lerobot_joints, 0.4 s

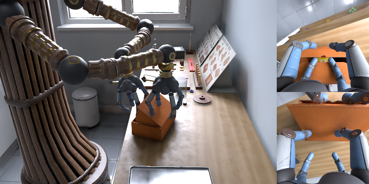R joints 23 68 -87 82 68 -90 14, 734 -31 137, -1 0 -100, 71 70 0, 110, tips 0 -65 179, 65 1 179, 0 65 179, -65 0 179. L joints 31 66 -105 116 50 -87 42, 557 6 94, 20 0 -98, -67 73 -14, 67, tips 0 43 179, 42 0 179, 0 -44 179, -42 0 178. Torso joints 382. Base. Camera 1074 -1091 799, -37 81 -45, 92 40 -3
{"right_j1.pos": 22.5, "right_j2.pos": 68.5, "right_j3.pos": -86.5, "right_j4.pos": 81.6, "right_j5.pos": 68.3, "right_j6.pos": -90.1, "right_j7.pos": 13.7, "right_grip.pos": 56, "right_thumb_x.pos": 0.0, "right_thumb_y.pos": -64.7, "right_thumb_z.pos": 178.6, "right_index_x.pos": 64.7, "right_index_y.pos": 0.7, "right_index_z.pos": 178.8, "right_middle_x.pos": 0.0, "right_middle_y.pos": 64.7, "right_middle_z.pos": 178.7, "right_ring_x.pos": -64.7, "right_ring_y.pos": -0.2, "right_ring_z.pos": 178.5, "left_j1.pos": 31.4, "left_j2.pos": 66.4, "left_j3.pos": -105.4, "left_j4.pos": 116.1, "left_j5.pos": 50.3, "left_j6.pos": -87.1, "left_j7.pos": 42.3, "left_grip.pos": 34, "left_thumb_x.pos": 0.0, "left_thumb_y.pos": 42.9, "left_thumb_z.pos": 179.1, "left_index_x.pos": 42.4, "left_index_y.pos": 0.1, "left_index_z.pos": 178.5, "left_middle_x.pos": -0.3, "left_middle_y.pos": -43.9, "left_middle_z.pos": 179.5, "left_ring_x.pos": -42.5, "left_ring_y.pos": 0.1, "left_ring_z.pos": 178.3, "t1.pos": 381.7, "forward.pos": 0.0, "left.pos": 0.0, "turn_left.pos": 0.0}

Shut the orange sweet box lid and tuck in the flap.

{"right_j1.pos": 23.1, "right_j2.pos": 67.8, "right_j3.pos": -87.0, "right_j4.pos": 82.5, "right_j5.pos": 67.6, "right_j6.pos": -89.7, "right_j7.pos": 14.3, "right_grip.pos": 58, "right_thumb_x.pos": 0.0, "right_thumb_y.pos": -67.6, "right_thumb_z.pos": 179.0, "right_index_x.pos": 64.8, "right_index_y.pos": -0.3, "right_index_z.pos": 179.0, "right_middle_x.pos": 0.0, "right_middle_y.pos": 65.1, "right_middle_z.pos": 178.7, "right_ring_x.pos": -65.1, "right_ring_y.pos": -0.2, "right_ring_z.pos": 178.6, "left_j1.pos": 31.8, "left_j2.pos": 65.7, "left_j3.pos": -110.0, "left_j4.pos": 119.9, "left_j5.pos": 37.5, "left_j6.pos": -87.5, "left_j7.pos": 48.1, "left_grip.pos": 35, "left_thumb_x.pos": 0.0, "left_thumb_y.pos": 43.0, "left_thumb_z.pos": 179.1, "left_index_x.pos": 42.8, "left_index_y.pos": 0.1, "left_index_z.pos": 178.6, "left_middle_x.pos": -3.1, "left_middle_y.pos": -44.5, "left_middle_z.pos": 179.6, "left_ring_x.pos": -43.7, "left_ring_y.pos": -0.6, "left_ring_z.pos": 178.8, "t1.pos": 381.5, "forward.pos": 0.0, "left.pos": 0.0, "turn_left.pos": 0.0}
